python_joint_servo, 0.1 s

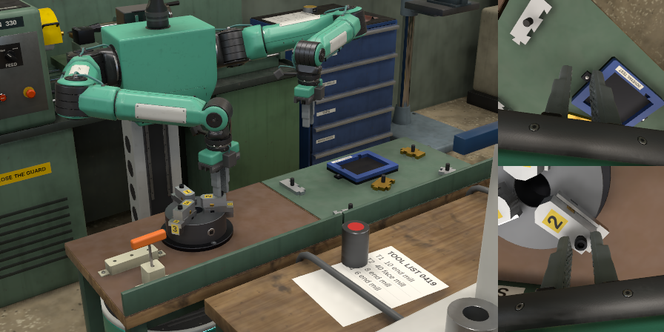R joints 98 21 -99 77 -82 85 -150, 680 -79 126, 0 0 -100, -43 90 0, 20. L joints 113 60 -106 117 -78 89 -88, 501 293 183, -1 0 -100, -59 81 0, 20. Torso joints 637. Camera 2175 -732 937, -82 40 -42, 45 89 -3
right.servo_j([1.702, 0.362, -1.730, 1.342, -1.428, 1.482, -2.622])
right.gripper.move(0.020)
left.servo_j([1.980, 1.045, -1.852, 2.046, -1.354, 1.548, -1.538])
left.gripper.move(0.020)
torso.move(0.637)

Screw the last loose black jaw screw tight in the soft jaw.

right.servo_j([1.713, 0.360, -1.754, 1.344, -1.414, 1.466, -2.406])
right.gripper.move(0.009)
left.servo_j([1.978, 1.046, -1.854, 2.047, -1.357, 1.545, -1.538])
torso.move(0.639)
